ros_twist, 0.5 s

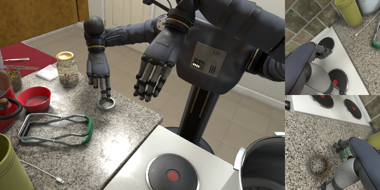R 447 -262 78, 0 0 -100, 65 76 0, 90, tips 15 -6 124, 24 99 125, 6 100 125, -10 40 66, -22 39 60. L 508 -37 252, 0 0 -100, -100 0 0, 96, tips 15 12 123, 21 -106 124, 4 -106 125, -13 -107 122, -28 -104 102. Camera 887 157 559, -67 -38 -64, -56 83 9

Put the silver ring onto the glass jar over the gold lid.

right_twist: {linear: {x: -0.001, y: 0.025, z: -0.036}, angular: {x: 0.01, y: 0.01, z: 0.16}}
right_gripper: {position: 0.090}
right_thumb: {thumb_x: 0.000, thumb_y: 0.000, thumb_z: 0.000}
right_index: {index_x: 0.000, index_y: 0.000, index_z: 0.000}
right_middle: {middle_x: 0.000, middle_y: 0.000, middle_z: 0.000}
right_ring: {ring_x: 0.000, ring_y: 0.000, ring_z: 0.000}
right_little: {little_x: 0.000, little_y: 0.000, little_z: 0.000}
left_twist: {linear: {x: 0.000, y: 0.000, z: 0.000}, angular: {x: 0.00, y: 0.00, z: 0.00}}
left_gripper: {position: 0.096}
left_thumb: {thumb_x: 0.000, thumb_y: 0.000, thumb_z: 0.000}
left_index: {index_x: 0.000, index_y: 0.000, index_z: 0.000}
left_middle: {middle_x: 0.000, middle_y: 0.000, middle_z: 0.000}
left_ring: {ring_x: 0.000, ring_y: 0.000, ring_z: 0.000}
left_little: {little_x: 0.000, little_y: 0.000, little_z: 0.000}
